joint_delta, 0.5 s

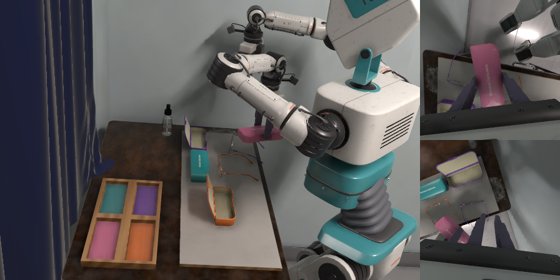R joints 114 8 -104 55 -65 96 26, 556 -63 247, 0 0 -100, 34 -94 0, 24. L joints 110 16 -101 104 -72 80 -29, 387 16 145, 0 0 -100, -92 38 0, 64. Torso joints 271. Base. Camera -541 1287 940, 60 -64 -48, -69 -71 10

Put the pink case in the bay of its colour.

R501500500500500501500500 L535717472623496522506490 B500500500
